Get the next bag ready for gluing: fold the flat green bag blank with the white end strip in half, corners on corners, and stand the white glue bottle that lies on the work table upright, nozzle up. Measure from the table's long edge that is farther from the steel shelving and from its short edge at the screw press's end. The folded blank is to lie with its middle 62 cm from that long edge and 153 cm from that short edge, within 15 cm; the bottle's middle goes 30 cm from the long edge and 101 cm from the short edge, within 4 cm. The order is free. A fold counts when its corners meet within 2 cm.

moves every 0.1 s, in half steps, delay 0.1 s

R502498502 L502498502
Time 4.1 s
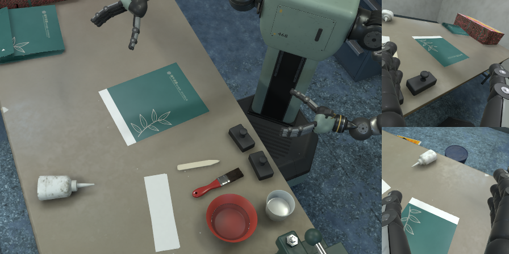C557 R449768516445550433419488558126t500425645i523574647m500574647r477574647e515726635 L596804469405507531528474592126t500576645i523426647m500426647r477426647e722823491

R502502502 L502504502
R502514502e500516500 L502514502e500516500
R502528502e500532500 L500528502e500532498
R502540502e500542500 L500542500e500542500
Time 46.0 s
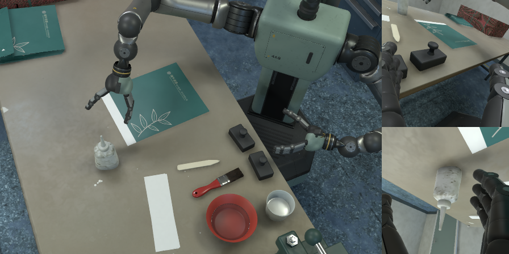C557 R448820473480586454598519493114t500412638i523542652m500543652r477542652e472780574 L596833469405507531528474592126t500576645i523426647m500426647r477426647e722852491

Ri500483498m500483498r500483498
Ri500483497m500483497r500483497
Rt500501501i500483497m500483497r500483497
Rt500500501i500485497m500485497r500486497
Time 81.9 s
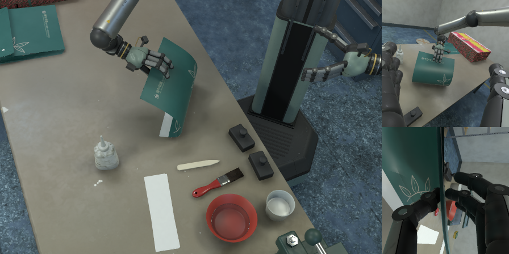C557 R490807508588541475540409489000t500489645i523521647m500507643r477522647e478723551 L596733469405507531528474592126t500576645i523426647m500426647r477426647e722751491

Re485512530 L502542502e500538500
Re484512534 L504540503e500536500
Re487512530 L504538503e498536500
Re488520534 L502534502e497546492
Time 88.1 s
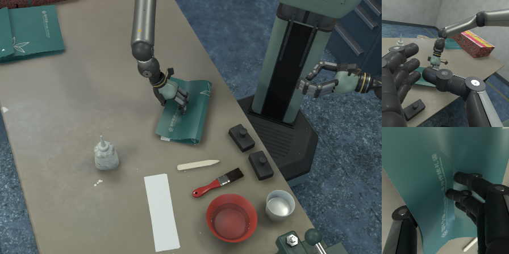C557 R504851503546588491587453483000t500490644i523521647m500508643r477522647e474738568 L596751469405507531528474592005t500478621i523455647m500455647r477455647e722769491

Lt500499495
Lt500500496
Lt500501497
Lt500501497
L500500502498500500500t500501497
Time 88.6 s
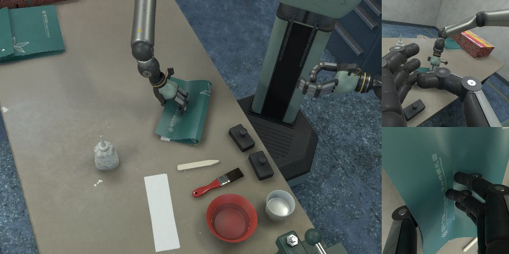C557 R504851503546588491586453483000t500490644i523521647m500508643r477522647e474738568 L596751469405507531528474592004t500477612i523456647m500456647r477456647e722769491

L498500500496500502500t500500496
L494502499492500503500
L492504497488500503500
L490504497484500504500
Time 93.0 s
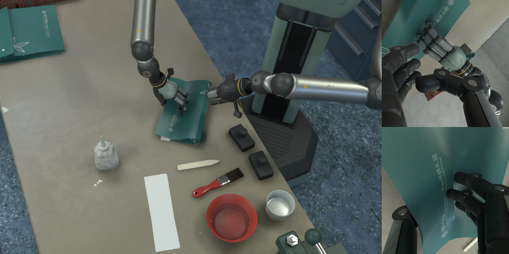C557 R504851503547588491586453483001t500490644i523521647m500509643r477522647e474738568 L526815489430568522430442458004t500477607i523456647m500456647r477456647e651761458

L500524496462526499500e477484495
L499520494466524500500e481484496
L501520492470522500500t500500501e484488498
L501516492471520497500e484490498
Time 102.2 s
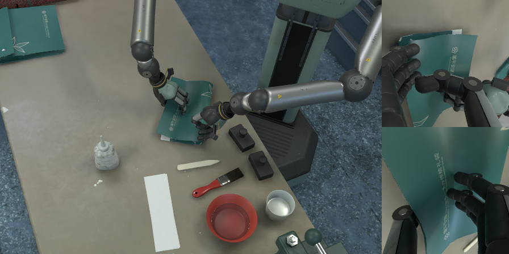C557 R504852503546588491586453483001t500491644i523521647m500510644r477522647e474738568 L517840474437577511424436512003t500476607i523456647m500456647r477456647e634759463

L506536499t500500502
L506532501
L504534502
L500532502t500500498
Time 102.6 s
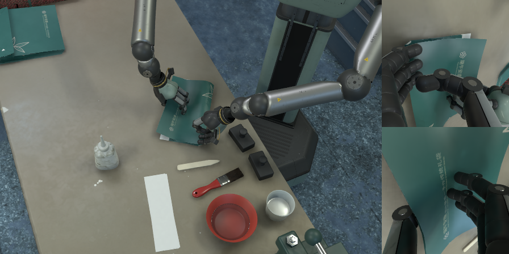C557 R504851503546588491587453483002t500490644i523521647m500510644r477522647e474738567 L518844473437577510424436513000t500477609i523462646m500461646r477460646e633760464

L500522504
L500496504
R502506500 L501470506
L504450516
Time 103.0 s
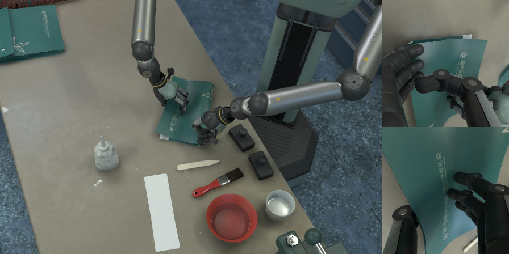C557 R504852503547588491586452483001t500492644i523521647m500510644r477522647e474739568 L517841474438577511424437513000t500477606i523459647m500459646r477458646e634759463

L508442529t500500501
R502504502 L511458557
L512482583t500500502
L510494600
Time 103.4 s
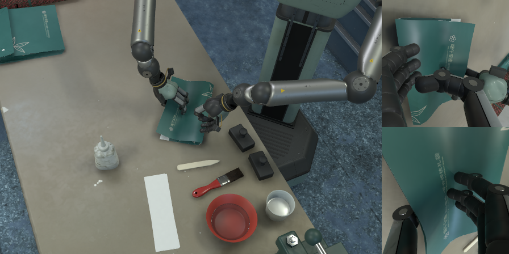C557 R504852503547588491586453483001t500491644i523521647m500510644r477522647e474739568 L520833488437577511424436513003t500476608i523456647m500456647r477456647e637759461

L508496600t500500502
L510498604t500500501
L511498593t500500499
L511510575t500501498
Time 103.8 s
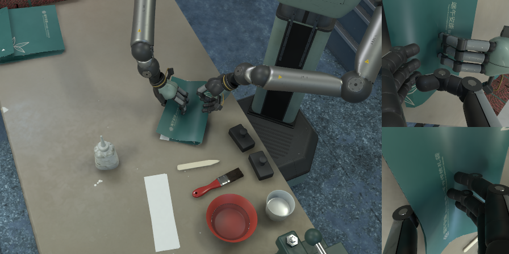C557 R504852503547588491586452484001t500491644i523521647m500510644r477522647e474738568 L522833509437577511425436513003t500477608i523456647m500456647r477456647e636763465

L510520549
L511532521
L509540505t500500499
L508542501e506520513
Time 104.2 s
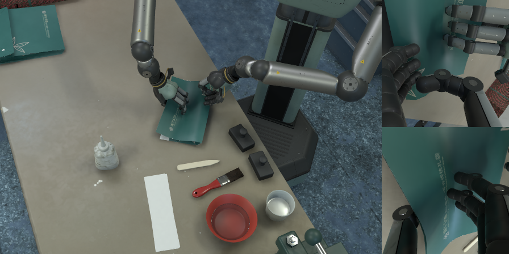C557 R504852503547588491586452484001t500491644i523521647m500510644r477522647e474739568 L523839513437577511424436513004t500477607i523456647m500456647r477456647e636767469

L506536499t500500501
R504504502 L506534499t500500501
L504532500t500500502
L502526500
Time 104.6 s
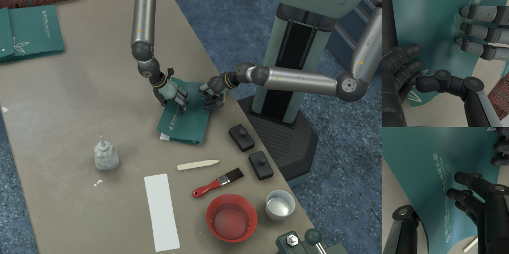C557 R504852503546588491587453483001t500491644i523521647m500509643r477522647e474739568 L524845513437577511424436513000t500477607i523459646m500459646r477460646e636769470

L500520500
Lt500500499
Lt500500498
hold
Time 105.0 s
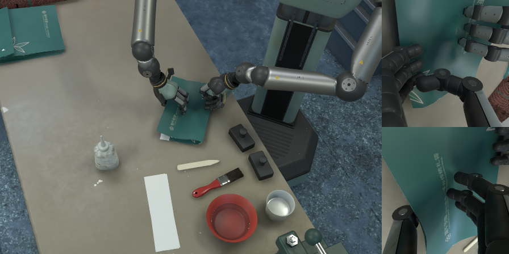C557 R504852503546588491587453483001t500491644i523521647m500510643r477522647e474739568 L524845513438578511424437513000t500477607i523461646m500460646r477461646e636769471

hold
L500488500
L500462504
L502454520t500500501
L507454541
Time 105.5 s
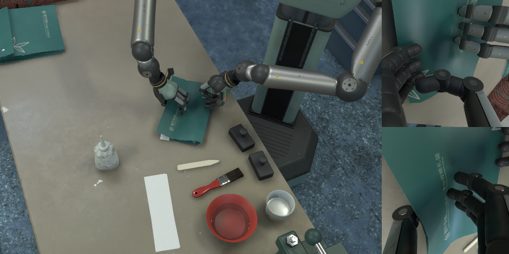C557 R504852503547588491586453483001t500492644i523521647m500510643r477522647e474739568 L524840514437577511424436513002t500477606i523457647m500457647r477458646e636768469

R502504502 L507474560t500500502
L508498566
L508520547
L508534519t500500499
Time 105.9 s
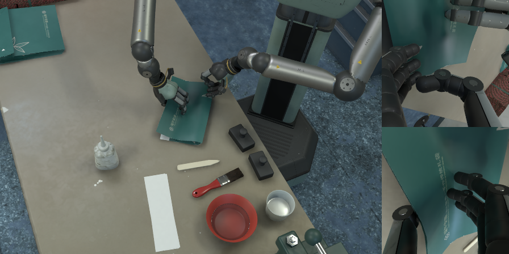C557 R504852503547588491586453484001t500491644i523521647m500510644r477522647e474739568 L526838527437577511424436513004t500477608i523456647m500456647r477456647e634770472

L508538501t500500498
L508534499
L506534499
L506532499
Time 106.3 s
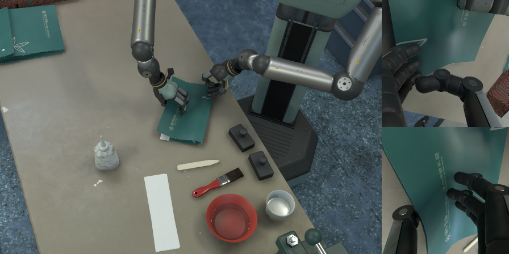C557 R504852503546588491587453483001t500491644i523521647m500510644r477522647e474739568 L527843527436576511425435512000t500477606i523459647m500459646r477460646e635772474

L504526500
L502518500t500500501
L502492500
R504504502 L503466496500500504500t500500502
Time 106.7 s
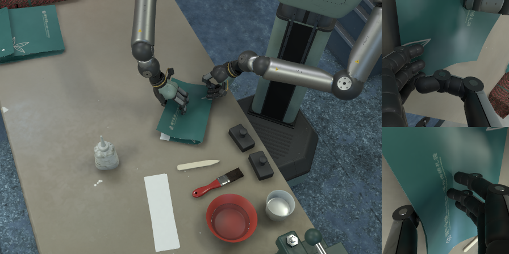C557 R504852503546588491587453483001t500491644i523521647m500510644r477522647e474739568 L527844527437577511424436513000t500477607i523462646m500463646r477463646e635772473

L502452480501500508500
L497452458501500510500
L492468430501500512500t500500499e531482470
R502504502 L489486411502500514500t500500498
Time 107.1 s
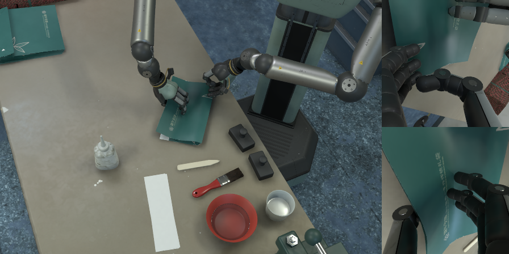C557 R504852503546588491587453483001t500491644i523521647m500510644r477522647e474739568 L526835520434574512427433513003t500477608i523456647m500456647r477456647e639768467

L489496407502500514500
L490502417501500512500
L496518446501500508500
L501532478
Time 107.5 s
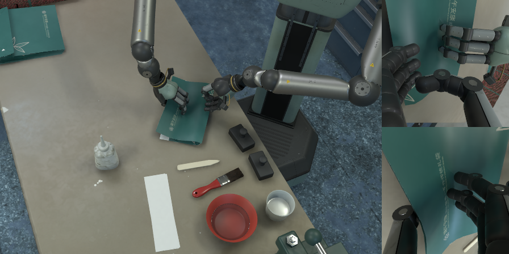C557 R504852503546588491587453483001t500491644i523521647m500510644r477522647e474739568 L524835501427568512433426511003t500477606i523456647m500456647r477456647e645766463

L505538493t500500501
L508538499
L506532499t500500502
L504528500t500500502
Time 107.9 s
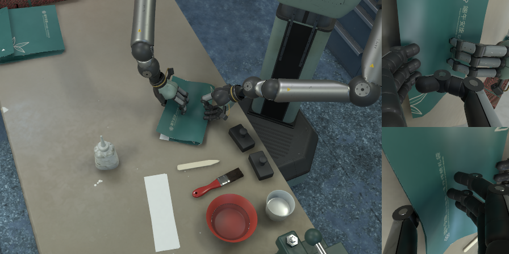C557 R504852503546588491587453483001t500491644i523521647m500510644r477522647e474739568 L524843500427567513434426511002t500477607i523457646m500457646r477457646e645768465

L500524502t500500501
R502506500 Lt500500499
Lt500500498
Lt500500498
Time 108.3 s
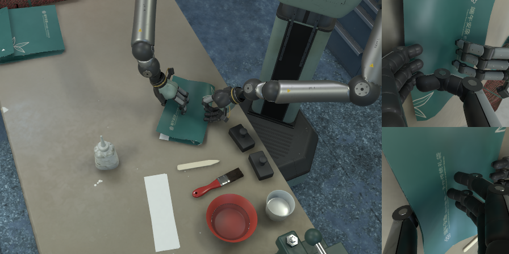C557 R504851503546588491587453483001t500491644i523521647m500510644r477522647e474739567 L525844500428568512433427511000t500477607i523460646m500460646r477461646e645768466

hold
Ri500492500r500492501
hold
Ri500491500r500491500 Lt500500501
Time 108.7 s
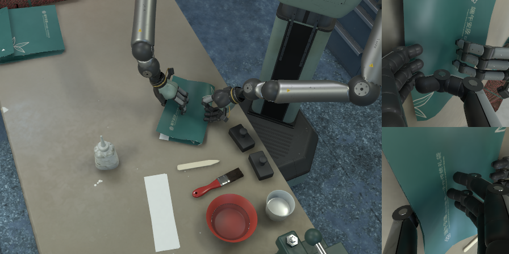C557 R504851503546588491587453483001t500491644i523516647m500510643r477517648e474739568 L525844500428568512433427512000t500477606i523460646m500460646r477461646e644768466

Ri500494499r500493499
Lt500500502
Lt500500502
R502506502i500497500 Lt500500501
Lt500500499
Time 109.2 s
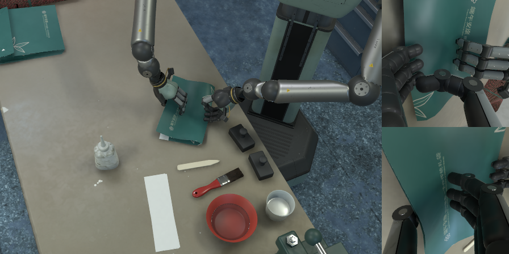C557 R504851503546588491587453483001t500491644i523512647m500509643r477513647e474739568 L525844500428568512433427512000t500477607i523460646m500460646r477461646e644768466

Lt500500498
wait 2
R502496502499500494500
R504486500499500488500
R512486497496500480500 L498514502t500500501
R520490496495500476500
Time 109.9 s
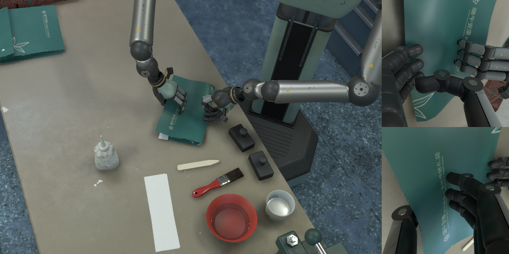C557 R504850503552585490584447484000t500489645i523510647m500507643r477511647e474739568 L524845500428568512433427511000t500477607i523461646m500461646r477461646e644768466

R524494495495500476500 Lt500500502
R521496493496500480500
R517498494497500488500
R512498497 Lt500500499
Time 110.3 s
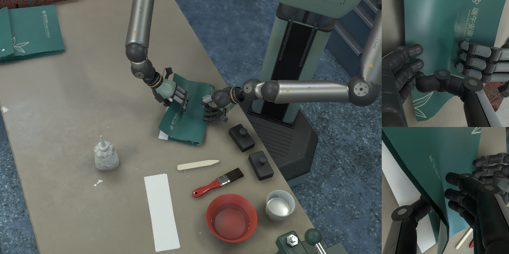C557 R507849502563576487575436485000t500489645i523510647m500507643r477510647e475741567 L525844500428568512433427511000t500477608i523461646m500461646r477461646e645768466

Lt500500498
R510500497500498498500
R510500497
hold
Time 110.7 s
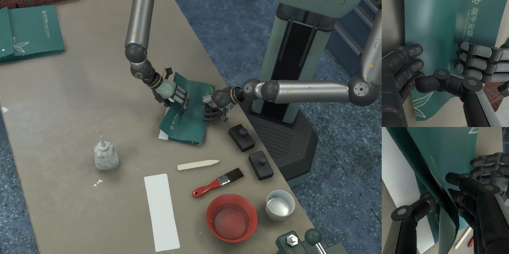C557 R507848502564576488574435485001t500488645i523510647m500507643r477510647e475741566 L525844500428568512433427511000t500477607i523461646m500461646r477462646e645768466

hold
Lt500500501
hold
Lt500500502
Lt500500502
Lt500500501
Lt500500499
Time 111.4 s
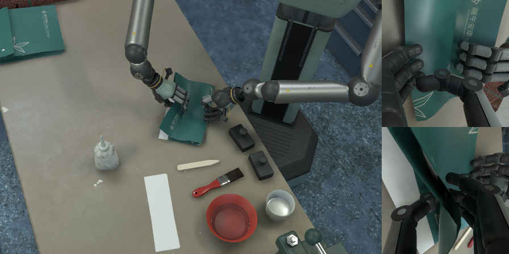C557 R507848502564576488574435485001t500488645i523510647m500507643r477510647e475741566 L525844500428568512433427511000t500477609i523460646m500461646r477462646e645768466

R508496497500500496500 Lt500500498
R504488498497500488500 Lt500500498
R500478500496500480500
R500474500495500474500
R502472500494500470500
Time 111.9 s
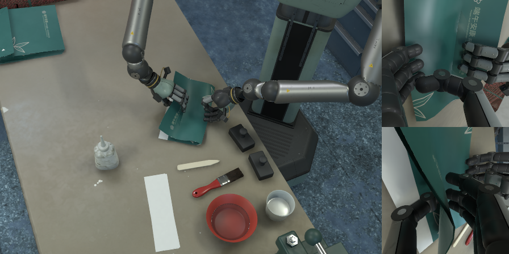C557 R506844503573567486566426487000t500489645i523510647m500506643r477510647e475741565 L525845500428568512433427511000t500477607i523460646m500461646r477462646e645768466

R506474499494498468500 Lt500500501
R508476497492498471500
R508480497495500476500 Lt500500502
R506486499496500482500 Lt500500502
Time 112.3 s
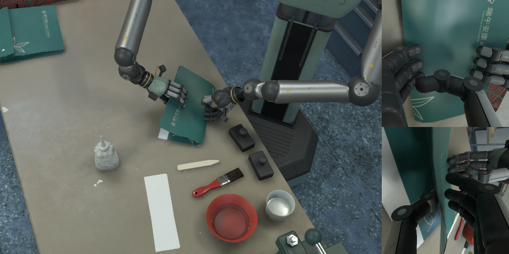C557 R507839502585551484550414490000t500489645i523510647m500506643r477510647e477744559 L525844499427568512433426511000t500477607i523460646m500462646r477462646e645768466

Lt500500501
R504496500 Lt500500499
Lt500500498
hold
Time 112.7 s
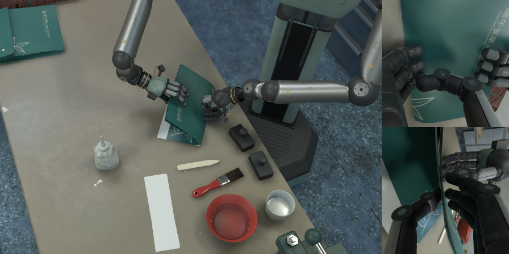C557 R507838502587547483546412491000t500489645i523510647m500507643r477510647e477744558 L524844500427568512433426511000t500477608i523461646m500462646r477463646e645768466

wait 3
Lt500500501
hold
R506498497500502500500 L500512500500504502500t500500502
R511498495 L500508498500506502500
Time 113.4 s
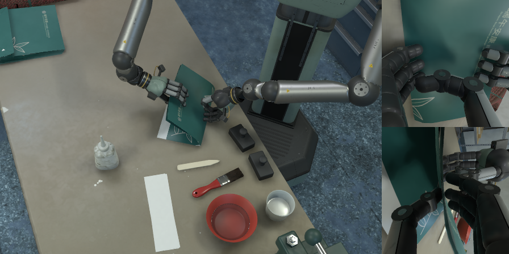C557 R507838502587547483546412491000t500489645i523510647m500507643r477510647e477744558 L524844500427568512433426511000t500476608i523461646m500462646r477463646e645768466

R518500496 L500506496500506502500t500500501
R522502497 L500504496t500500499
R524502497500500498500 L502500498t500500498
R524502497500500496500 L504498500
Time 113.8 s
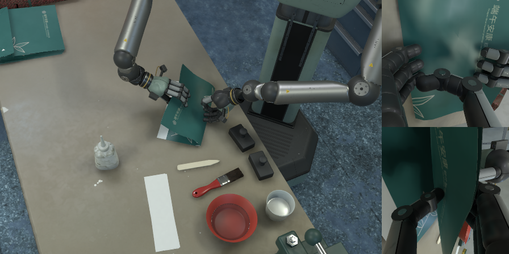C557 R509838501587547482546412491001t500489644i523510647m500508643r477510647e477745560 L524844499428568515434426513000t500477608i523459646m500460646r477461646e645767465

R522504497 L506496499
R520504500 L508496499
R518504500 L508498501
R518504500 L508498503t500500501
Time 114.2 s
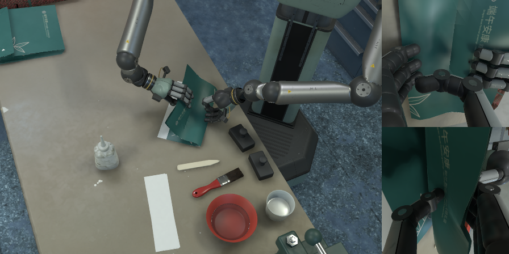C557 R512838501587546482545411491001t500490644i523510647m500509643r477510647e477746561 L526843498428567515434426514002t500477607i523457646m500457647r477457646e646767464

R516504500 L508500503
R514504500 L508502501t500500501
Lt500500502
L502502504t500500501
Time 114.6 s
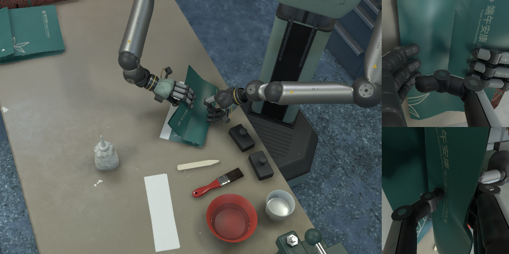C557 R514838500587545482545411491002t500490644i523510647m500509643r477510647e478746561 L527842498428567515434426514003t500477608i523456646m500456647r477457646e648766463

Lt500500499
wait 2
R504502503500500498500
R497502504500500496500
R493502505499500494500 L500500504
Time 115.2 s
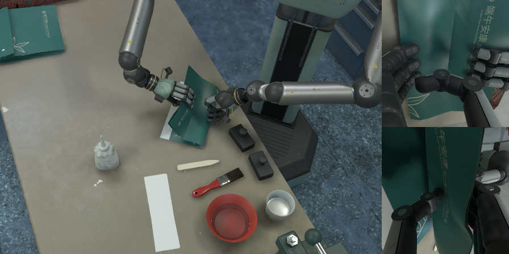C557 R513838501588544482544410491001t500490644i523510647m500509643r477510647e478746560 L527842498428567515434426514003t500477607i523456646m500456647r477457646e648766463

R493502505499500492500 L500498504
R494504503499500490500 L500490504t500500501
R496504502499500490500 L502478504
R500504502497500490500 L510476501t500500502
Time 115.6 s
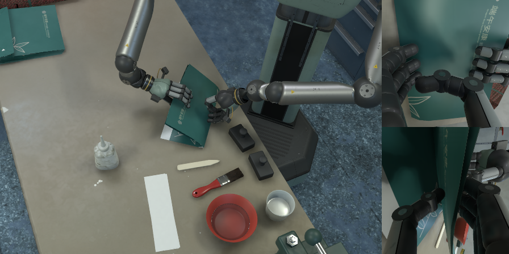C557 R511839501590539482538408492000t500490644i523510647m500508643r477510647e479748554 L528841498428567515434426514003t500477607i523454647m500456647r477456647e648766462

R500504504497500492500 L522478497500500498500t500500501
R500504504499500492500 L530490496500500496500t500500499
R500504502499500494500 L530506496500500496500
R502502500 L522520497
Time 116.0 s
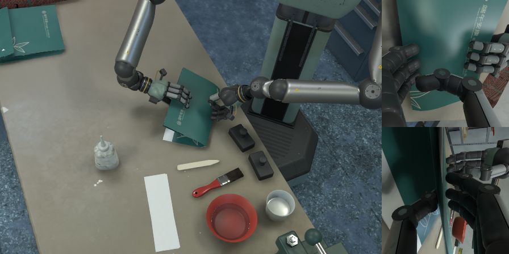C557 R510840501593533481532406493000t500490644i523510647m500507643r477510647e482750549 L532838497429569514433428514004t500477607i523455647m500456647r477456647e652764460

L512528501
L508526501
L504518502
L502510500t500500501
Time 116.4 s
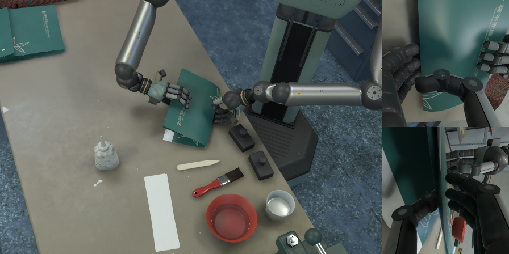C557 R510840501593533481532405494000t500490644i523510647m500507643r477510647e482750549 L534844497429569515432428514003t500477606i523455647m500456647r477456647e653766461

hold
Lt500500502
Lt500500502
Lt500500501
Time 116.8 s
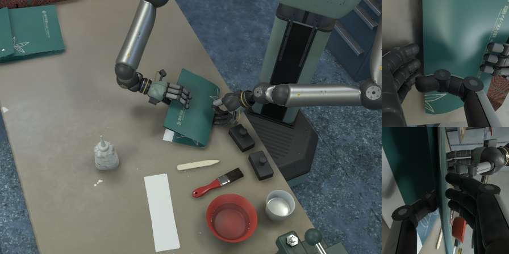C557 R510840501593533481532405494000t500490644i523510647m500507643r477510647e482750549 L534845497429569515432428514004t500477608i523455647m500456647r477456647e653766462

Lt500500499
Lt500500498
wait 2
R504498502
R512500501
R520500498 Lt500500501
R524500497
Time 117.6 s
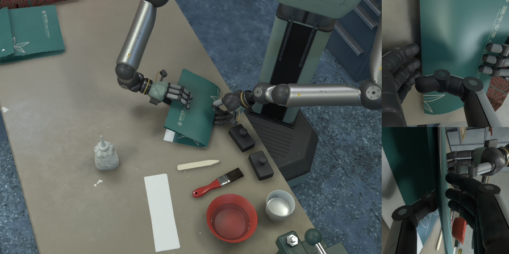C557 R512841501593533481532405494000t500490644i523510647m500507643r477510647e482751550 L534845497429569515432428514003t500477607i523455647m500456647r477455647e653766462

R526500497 Lt500500502
R526502497 L502496502500500500500
R526502497 Lt500500501r500502500
R524502497 Lt500500498r500502500
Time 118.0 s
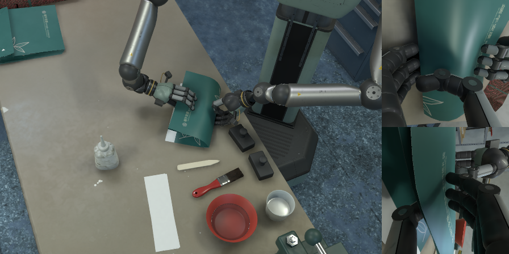C557 R517841500593532481532405493000t500490644i523510647m500508643r477510647e482752553 L535845497430570515432428514005t500477609i523454647m500454647r477455647e653766461

R524500497 Lr500501500
Li500503500
R508498499 Li500505500
Li500506499
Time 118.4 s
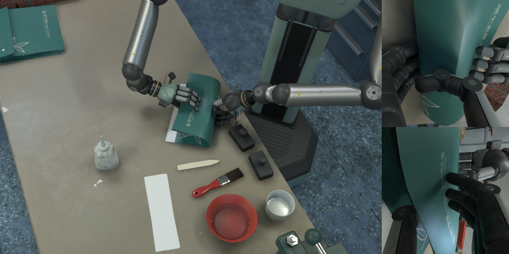C557 R519841499593532481532405494000t500490645i523510647m500508643r477511647e482753554 L535845497430570514432428514005t500477606i523454647m500454647r477454647e653766461

Lt500500501i500507499
Li500506500m500502500
Lt500500501i500501500
Lt500500502i500499501m500501500
hold
Lt500500501
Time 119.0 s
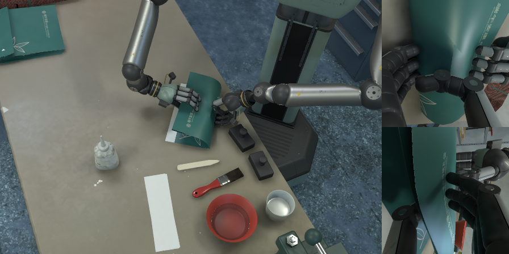C557 R519841499593532481532405494000t500490644i523510647m500508643r477511647e482753554 L535844497430570514432428514004t500477608i523456647m500455647r477455647e653766461

R508502501500498500500 Lt500500499
R514508500500496500500 Lt500500498
R516510498500496500500
R514510498500496500500
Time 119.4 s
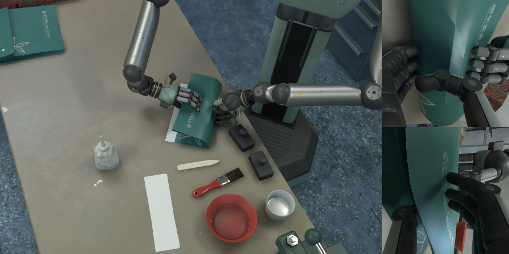C557 R521843499593532483532405494000t500490645i523511647m500508643r477511647e483754552 L535844497430570514432428514004t500477607i523456647m500455647r477454647e653766461

R510510499
R508512499
Lt500500501
hold
